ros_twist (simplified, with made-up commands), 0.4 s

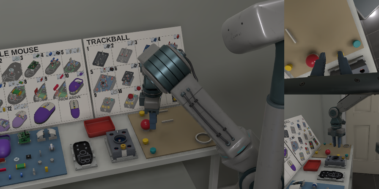R 524 12 900, -1 0 -100, -75 66 0, 26. Camera -544 784 1857, 70 -47 -54, -57 -82 -2

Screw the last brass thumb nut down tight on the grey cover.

twist: {linear: {x: 0.014, y: -0.144, z: -0.001}, angular: {x: 0.01, y: 0.01, z: 1.32}}
gripper: {position: 0.026}
